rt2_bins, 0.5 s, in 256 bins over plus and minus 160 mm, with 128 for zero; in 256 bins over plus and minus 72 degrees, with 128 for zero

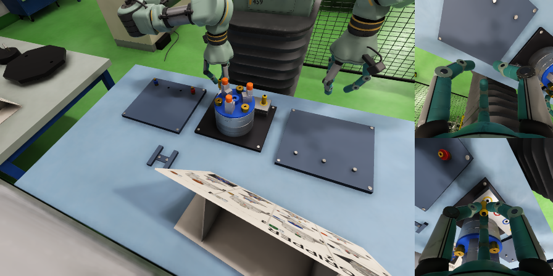R 361 -92 93, 0 -1 -100, -33 94 0, 11, tips 0 -13 146, 11 7 146, -12 8 146. L 387 261 177, 0 0 -100, 85 -53 0, 39, tips 0 28 147, 24 -14 147, -24 -14 147. Base. Camera 937 171 590, -52 -32 -79, -41 91 -10

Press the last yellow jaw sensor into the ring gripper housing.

0 127 130 122 128 128 128 255 128 127 129 130 129 128 126 129 129 128 128 128 128 128 128 184 128 128 128 128 128 128 128 128 128 128 128 128
